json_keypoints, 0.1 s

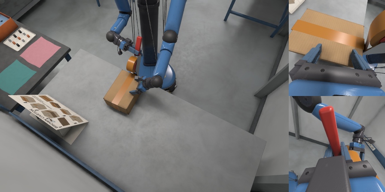R 383 -79 259, 54 83 -14, 74 -39 55, 26. L 576 -114 133, -26 -68 -69, -93 36 0, 94. Base. Camera 1181 2 1239, -43 -4 -90, 1 100 -5
{"right": {"points": [317.9, -178.2, 275.3, 366.1, -69.8, 245.9, 400.3, -88.0, 271.2]}, "left": {"points": [607.3, -33.4, 215.5, 523.0, -93.8, 132.5, 629.3, -135.0, 132.8]}, "base": [0.0, 0.0, 0.000]}

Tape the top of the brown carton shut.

{"right": {"points": [316.6, -176.3, 275.4, 374.9, -73.2, 253.4, 389.6, -81.1, 265.1]}, "left": {"points": [606.4, -33.5, 218.3, 522.5, -93.2, 134.4, 628.9, -134.1, 134.5]}, "base": [0.1, -0.1, 0.000]}
